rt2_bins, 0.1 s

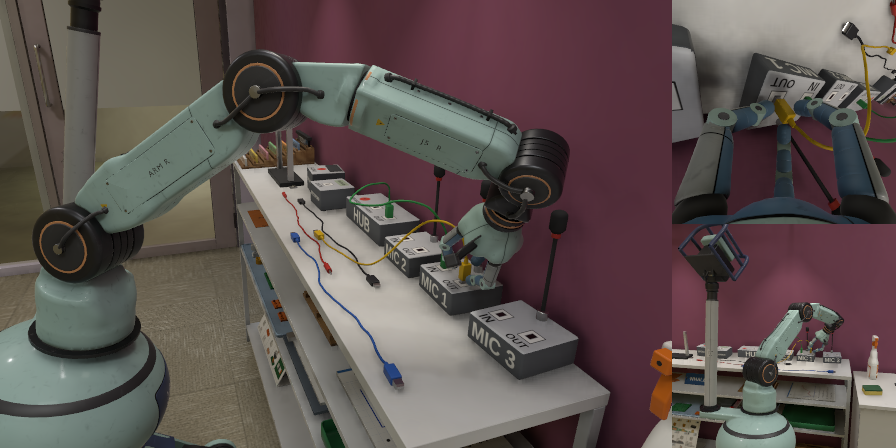R 544 -167 81, 10 59 -80, 9 80 59, 27, tips 0 -21 147, 19 11 147, -19 11 147. Base. Camera 113 -781 424, 29 89 -35, 95 -31 0

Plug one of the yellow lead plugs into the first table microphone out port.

0 128 128 129 117 131 121 206 128 128 128 128 128 128 128 128 128 128 128 128
